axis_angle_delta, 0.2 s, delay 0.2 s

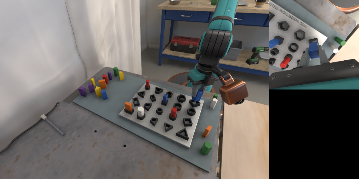R 515 68 824, 0 0 -100, -78 62 0, 25. Camera 1021 135 1244, -58 -49 -65, -61 79 -6

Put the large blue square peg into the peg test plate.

position: 0.0 -0.1 -0.4; rotation: -0.40 -0.07 0.91 0.3; gripper: 0.0
